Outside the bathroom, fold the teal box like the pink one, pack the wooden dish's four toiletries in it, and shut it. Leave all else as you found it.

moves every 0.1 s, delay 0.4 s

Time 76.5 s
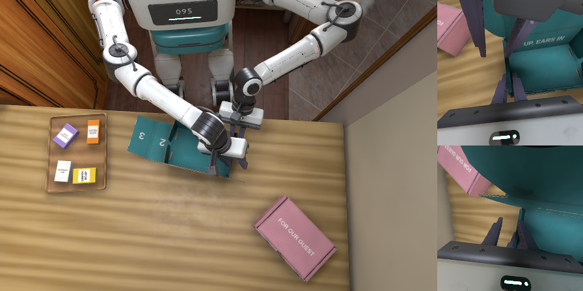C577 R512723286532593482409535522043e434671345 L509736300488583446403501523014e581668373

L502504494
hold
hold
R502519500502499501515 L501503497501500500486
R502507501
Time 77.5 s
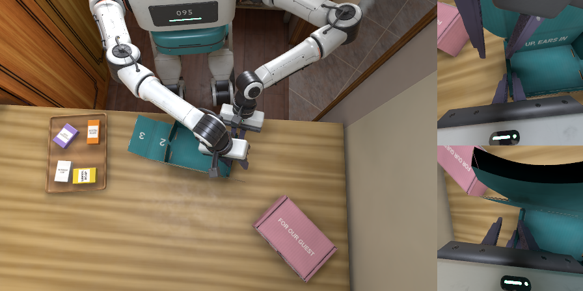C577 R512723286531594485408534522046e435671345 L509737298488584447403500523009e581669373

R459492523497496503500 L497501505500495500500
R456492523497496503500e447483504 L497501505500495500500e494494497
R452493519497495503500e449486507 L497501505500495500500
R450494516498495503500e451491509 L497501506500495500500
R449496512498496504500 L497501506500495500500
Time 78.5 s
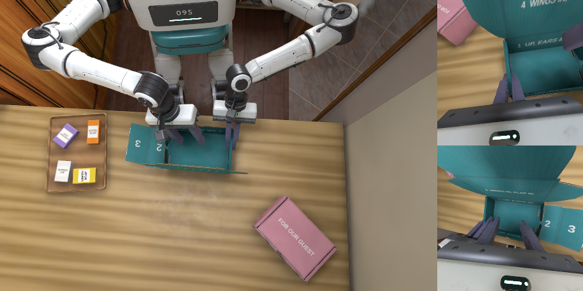C577 R474712302526594477404528508058e391657348 L507737303496584446400500508009e577665371

R479499503
hold
hold
hold
hold
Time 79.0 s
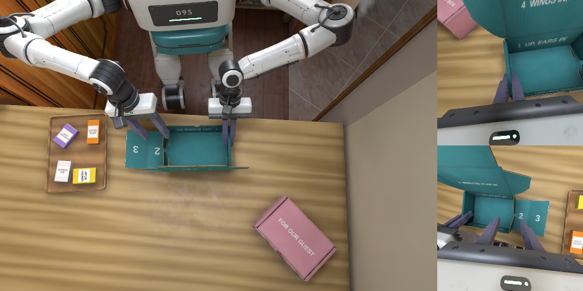C577 R448710306523594474403523499058e368660358 L505737306501584446400500498009e573664368

hold
L500499501
L499498502
L499499502
hold
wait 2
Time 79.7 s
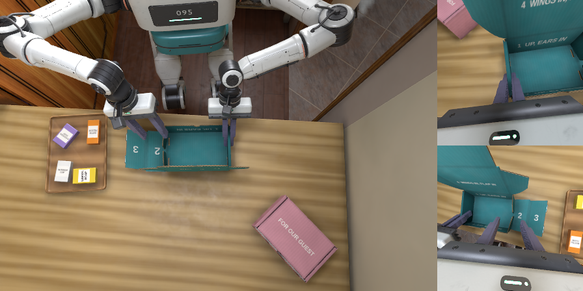C577 R449710306522594474403523499058e368660358 L505737306501584446400500498009e574664368

R478507500e483504510
R455513500e467512520
R446516501500500500500
R447516501500500501500
R448516500
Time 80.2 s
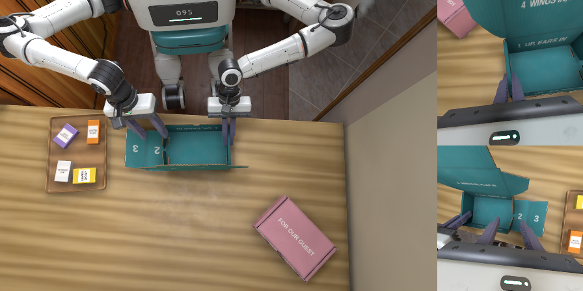C577 R445711306522594474403522499058e366660359 L505737306501584446400500499009e573663368

R449516500
R455521501501500501500
R464525500
R483528500e491509511
R503526500
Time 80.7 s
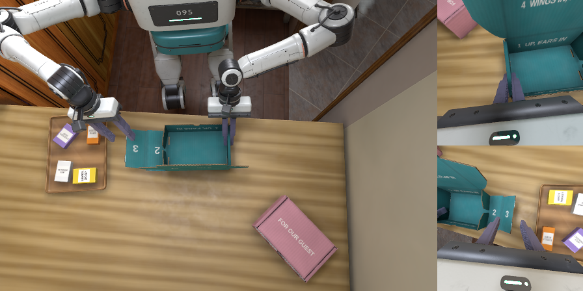C577 R419719306522594474402522499058e350669370 L505737306501584446400500499009e574664368

R517513500499500500500
R524499501498501498500 L500500500
R528486501496501495500
R532479500494502493500
R537482500491503490500
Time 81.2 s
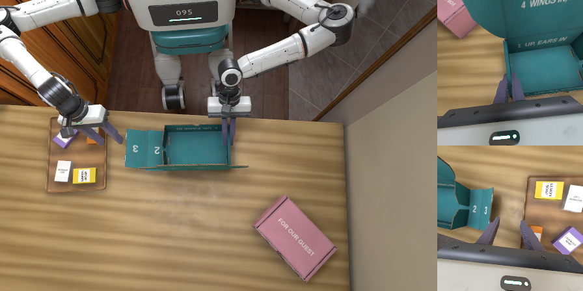C577 R409732307521594475402522499058e343677378 L505737306501584446400500498009e573663368

R541489500490504486500
R540494501491504484500
R537497501492504484500e497504503
R533502500493503484500
R529506500495502485500
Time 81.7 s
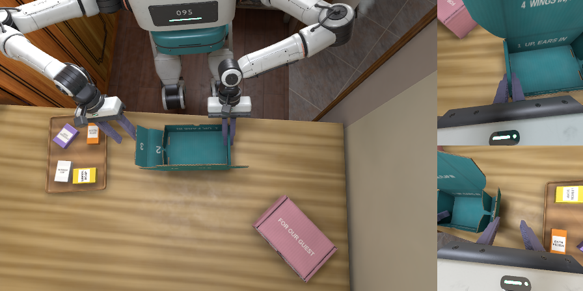C577 R429724307534586461407537500058e345676375 L505737306501584446400500498009e573663368

R523509501497502491500
R520510501497502498500
R519508501498501504500
R517507501499501508500
R518503501499500509500
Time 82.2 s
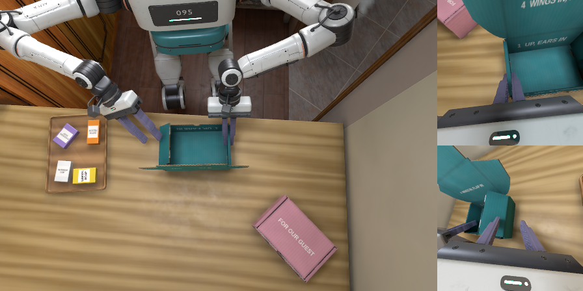C577 R445724307551570450419559500058e344679376 L505737306501584446400500499009e573663368

R517501500500500511500
R513501500500500513500e530478477
R509502500500500515500
R505505500500500517500
R502508500500499518500
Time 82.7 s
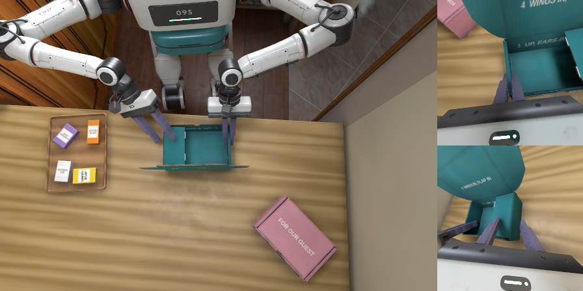C577 R455727307544572446414552499058e352676366 L505737307501584446400500498009e573663368

R498513500500499518500
R494517499500500518500
R490517499500500517500
R489515500500500514500
R493509500500500508500
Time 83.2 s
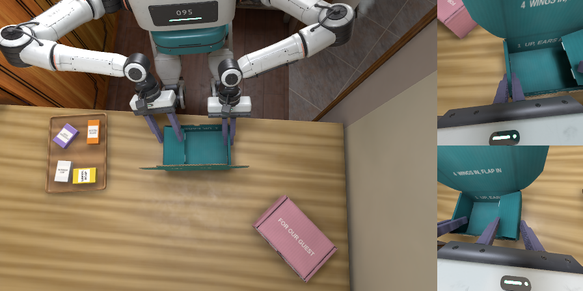C577 R458729307520582446403524499058e369665355 L505737306501584446400500498009e573663368

R497503500500500503500
hold
hold
R496501500500500500460 L501500500500500500537
R494502500500500500460
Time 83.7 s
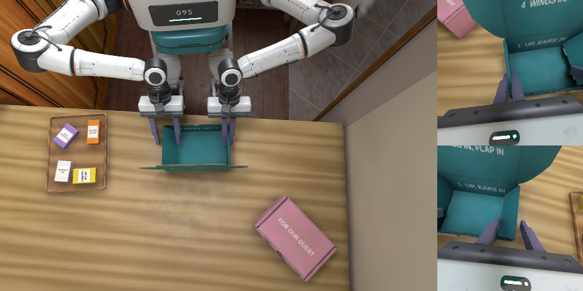C577 R454736307501584446400500499058e381662349 L505737306501584446400500499009e573663368

R495502500500500500460
hold
R499500500500500501460
R498500499500501501477
hold
L499497500
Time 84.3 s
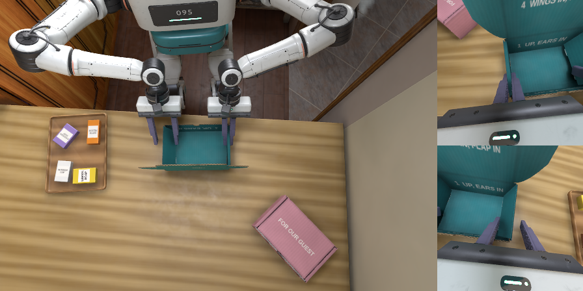C577 R453737307501584446400501499051e379663350 L505737306501584446400500499009e573663368

L499483501502500502500
L498467502505500503500
L494461502506501504500
L486465500507501505500
L471480495509501506500
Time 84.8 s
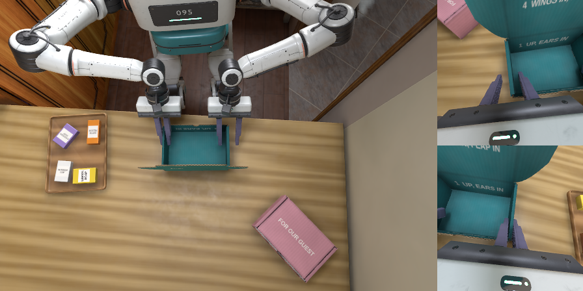C577 R452737307500584446400500500011e379663350 L505736306501584446400500499046e574663368

R500500500500500500497 L456495491510502507500e469498479
R500500500500500500497 L449502488510502508500e463502476
R500500500500500499497 L449502488509502508500
L450502489509502508500
L450501489509502508500
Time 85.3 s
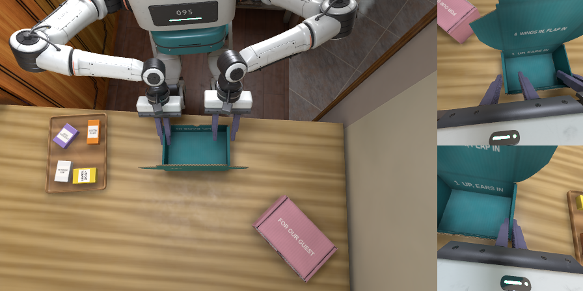C577 R452737307500584446400500500009e380663350 L496720306492591459400491500046e567658366

L449501488509502508500
L449501488509502508500
L450501488509502508500
L453500489508502507500
L471500493505501505500
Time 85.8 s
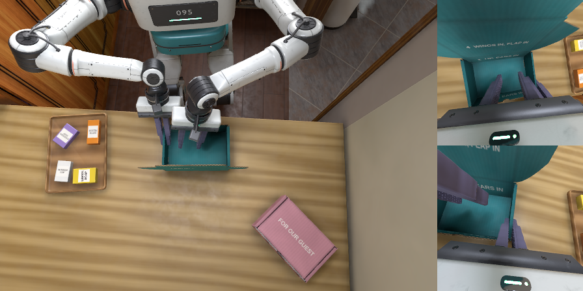C577 R452737307500584446400500500008e379663350 L471721300479594475402478500046e549662357

hold
hold
hold
L500500499
hold
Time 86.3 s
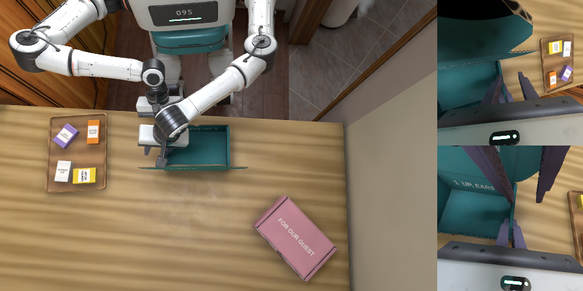C577 R452737307500584446400500500008e379663350 L446721295466594492406466499046e523670351

R500499500 L500499499
R500498501 L500499499
hold
hold
hold
R500502499 L500507500
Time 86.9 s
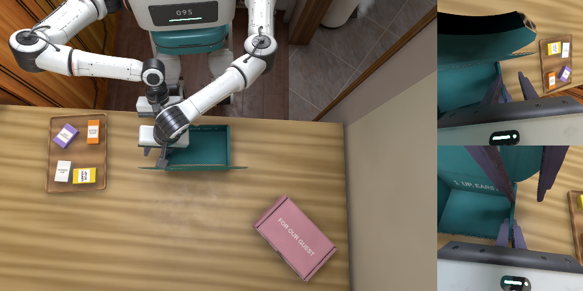C577 R452737307500584446400500500008e379663350 L446721295466594491406466499046e524670351

R500503499 L500513500
R500504499 L501514500
R501503498 L501514500
R501505498 L501518500
R500507498 L500520499
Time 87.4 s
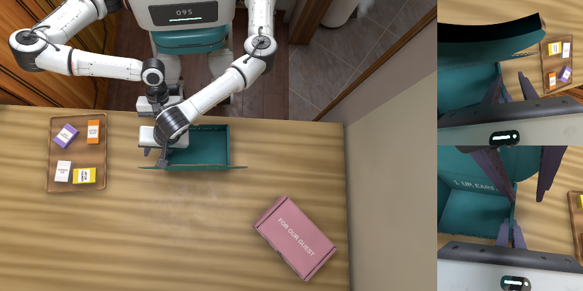C577 R452737307500584446400500500008e379663350 L446723295465593491406465499045e524671351

R500508497500499500500 L500523499
R500510497 L500525499
R501511497 L500526499
R501511496 L499526499
R501512496 L499526499
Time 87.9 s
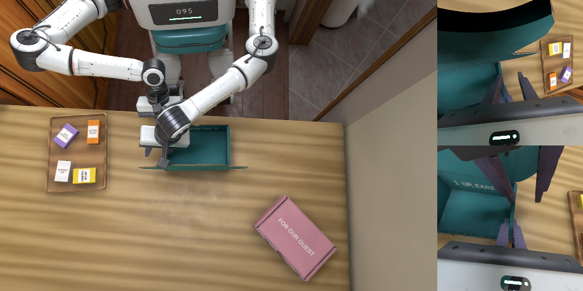C577 R452737307500584446400500499009e379663349 L447723295465593490406465499044e525671351

R500513496 L499526499
hold
hold
R500503498501500500510 L499528499
R500495500501500500505e499494503 L499530499
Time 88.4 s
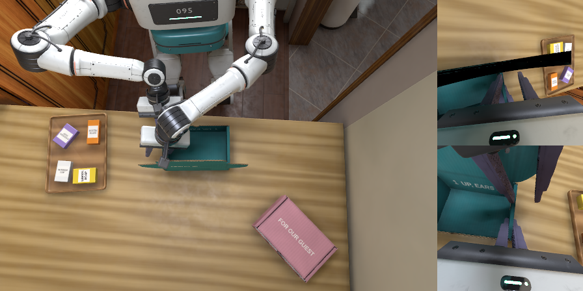C577 R452738307500583445400500500009e380664349 L447724295466593490406465499044e525672351

R501493501e498491504
hold
hold
hold
hold
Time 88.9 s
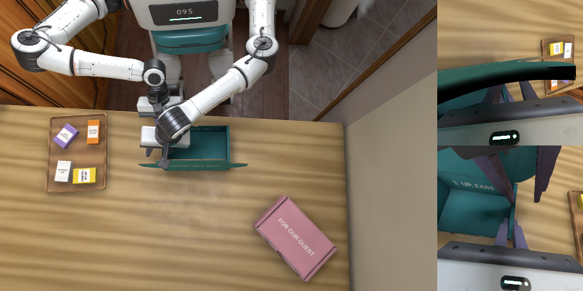C577 R452736308500583445400500500019e379662350 L447724295465593490406465499043e525672351

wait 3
R499502497
R499503496
R499504495
hold
hold
R500502497501500500540 L499517500
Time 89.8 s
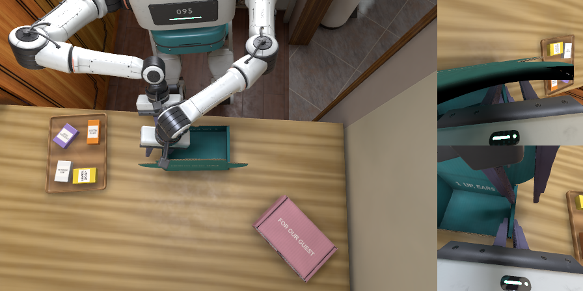C577 R452736308500584445400500500014e380662350 L447724295466593490406465499043e525672351

R500502497501500500540 L499504500
R500501498500500499540 L500490500500501500497
R500499500500500500540 L504479501499501500497
R500499501500500500521 L519479503498500500500e521484504
L536489505497500499500
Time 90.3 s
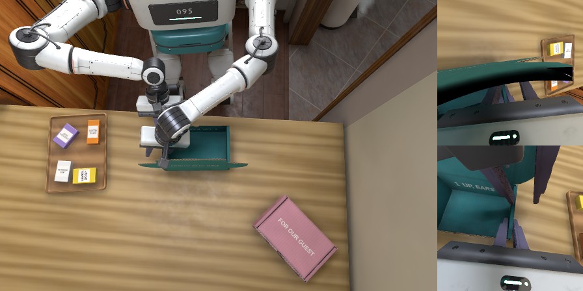C577 R452736307500584446400500500014e380662350 L447724295466594490406466499044e525672351

L545495506497499498500
R500498500 L544497506498498498500
R499485504503500499500 L538494505498492500500
R498471507506500498500 L533490503499486502500
R495465509507501498500 L530487503499483503500
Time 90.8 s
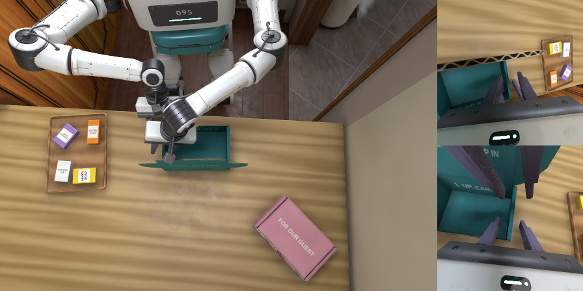C577 R452736307500584446400500500067e379662350 L457716297467594488406467500042e538665353

R491467507507502498500 L529487502499482504500
R477476500507504498500 L530488502499482504500
R463486493508507498500 L530488502499482504500
R455494492508509499500 L530488502499482504500
R454497494507509499500e475506516 L530487502499483503500e522491519
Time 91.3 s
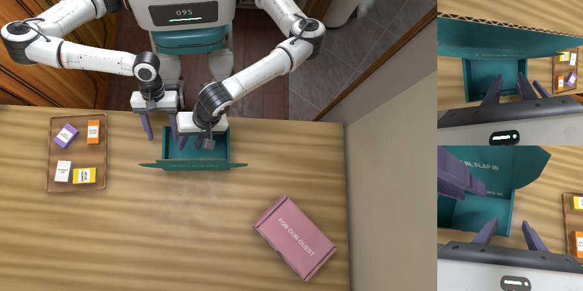C577 R451726309502588452400503500069e376658354 L475712298469593479408465484042e554662358

R454499497507509499500 L531487502499483503500
R453501501507509499500 L530487503499482504500
R453505504507509499500 L531488502499482504500
R454506506507509499500 L531487502499483503500
R454506507508509499500 L529486501499483503500
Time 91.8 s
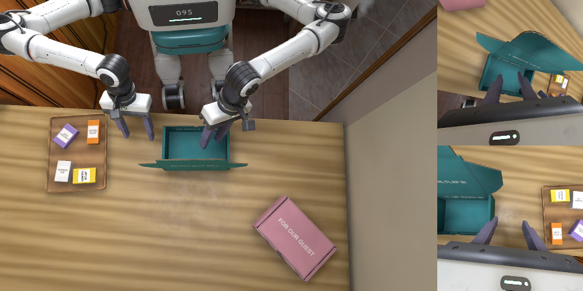C577 R432718307500593464401505513069e363660361 L492705299471589466421458455042e569659368

R454507507508509499500e482510518 L528484499498482504500
R454507507507509499500e483509519 L527482497498482504500
R454506508507508499500 L525481495499482503500
R454506508507508499500 L523479492499482503500
R454506508507509499500 L522477490499482503500
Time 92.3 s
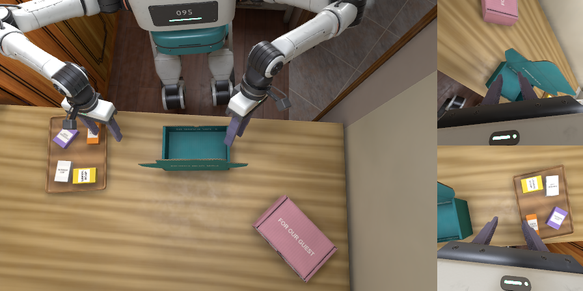C577 R407719310499597478405506530069e350667371 L508697300478586455443451434042e579657378

R455505508507509500500 L521475489498483504500
R456507507507508500500 L520475488498483504500e492487503
R465515505506506500500 L520476488498482503500
R477520504504505500500 L518477490498483503500
R489514502 L511486494499490502500
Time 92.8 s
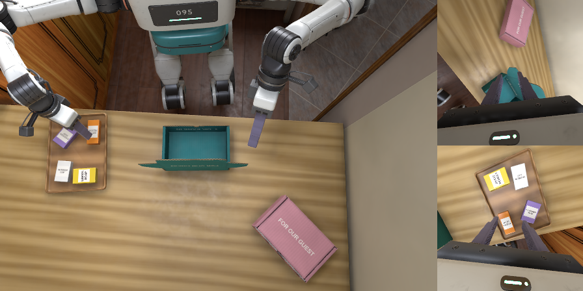C577 R379723315500600493412503547069e341675382 L523684296490584446476445420042e581652383

R497505501 L505495498
R500501500
hold
hold
hold
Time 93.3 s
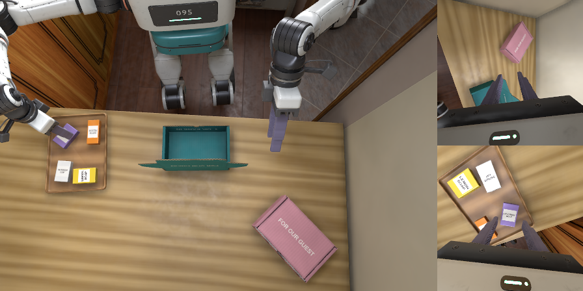C577 R365730317500600500416500555069e339678385 L531674292500582443500443418042e577647383

R500499501
R501498502
hold
R500499501
hold
R500500500
R500501499
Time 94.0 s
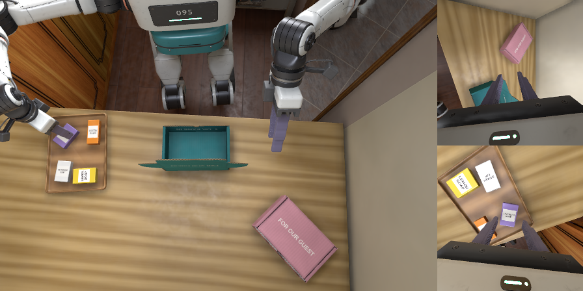C577 R366730317500600500416500555069e339678385 L531674292500582443500443418042e577647383

R499509496500502500500
R498518492500503500500
R498520493
R499517496500501500500e500501500
R499515499e499500502
R500513500
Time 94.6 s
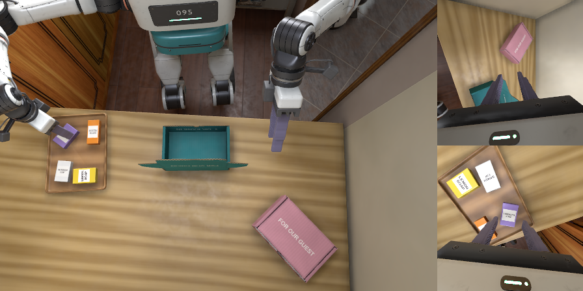C577 R365731317500600500417500556069e339678385 L532674292500582443500443418042e577647383

R500509500
hold
hold
hold
R500500500500500500478
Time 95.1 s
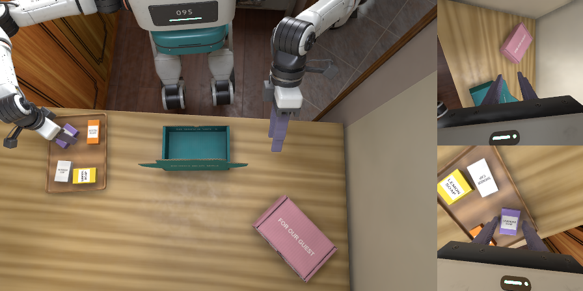C577 R365740315500600500418500558069e339680385 L531674292500582443500443418042e577647383

hold
hold
hold
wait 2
R500497500500500500496
R500489500
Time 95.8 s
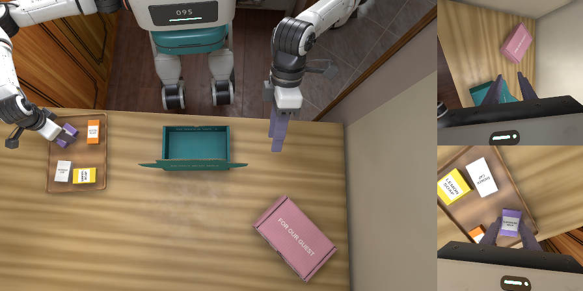C577 R365741315500600500418500558050e339680385 L531674292500582443500443418042e577647383

R500478500
R500467500 L500500500
R500469500
R501483500
hold
hold
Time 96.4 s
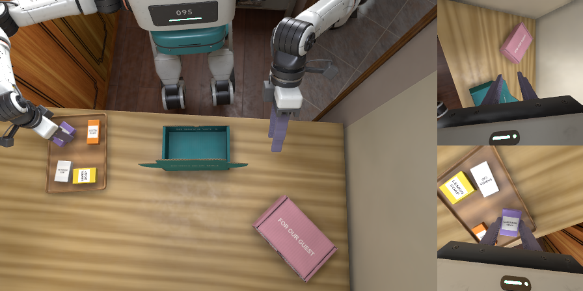C577 R365732315500600500418500558050e339678384 L531674292500582443500443418042e577647383

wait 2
R522496498500497500500
R544492496500494500500
R553490495500492500500e516485478
R553491495500492499500e518484478
R552491495500493499500e521484477
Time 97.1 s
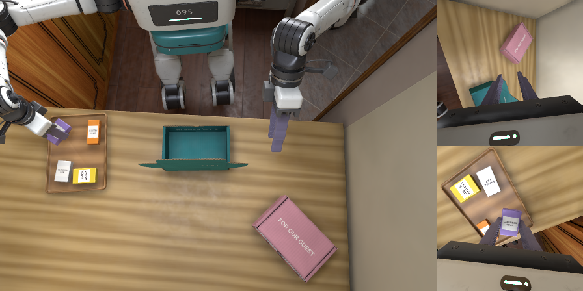C577 R365728315500600500418500558050e340677384 L531674292500582443500443418042e577647383

R552491495500493500500e523486476
R552491495500493499500e525487476
R552491495500492499500e528486477
R552491495500492499500e531487477
R553491495500493500500e533488478
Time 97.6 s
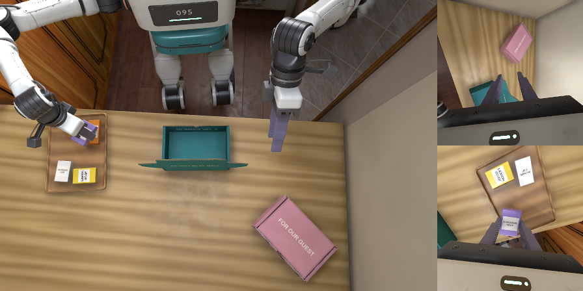C577 R394723312499600500411499545050e351668369 L531674292500582443500443418042e577647383

R552493495500493500500e535491478
R552495495499492499500e537491480
R552497495499492499500
R553497495500493500500
R553498495500493500500
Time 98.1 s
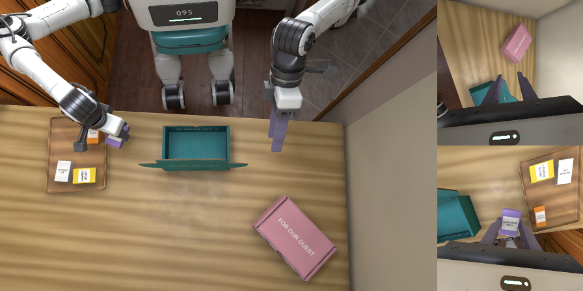C577 R423718309499600501405499532050e369661356 L531674292500582443500443418042e577647383

R553500495499492499500
R552500495499492499500
R552500495500493499500e549499494
R553500496500493500500
R552501495499493500500
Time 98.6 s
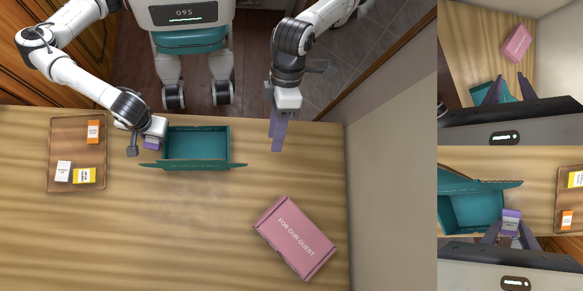C577 R452717306499600501402499518050e393659347 L532674292500582443500443418042e577647383

R547507495499493499500
R539514495499494499500
R523525495
R508534495
R500539495
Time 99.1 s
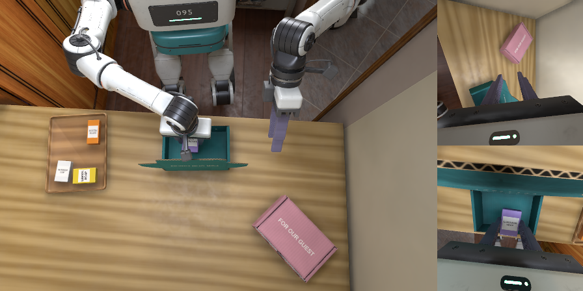C577 R478717304499600501400499506050e417660345 L531674292500582443500443418042e577647383

R499538496
R500530498 L500500500
R500520499
R500509500
R500503500
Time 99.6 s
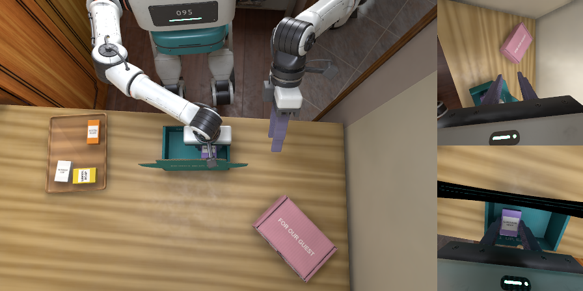C577 R489732301500600500400500501050e427669344 L531674292500582443500443418042e577647383

hold
hold
R500500500500499500522
hold
hold
R500500500
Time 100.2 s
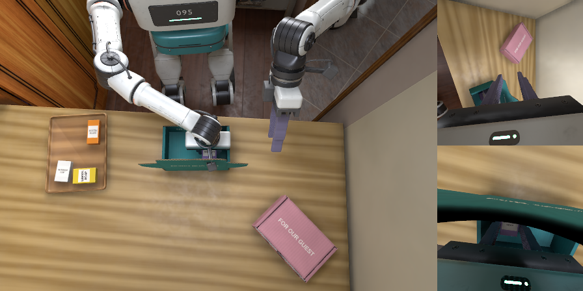C577 R489741301500600500400500501050e426673342 L531674292500582443500443418042e577647383

hold
hold
R500494500
R500483500
R500470500
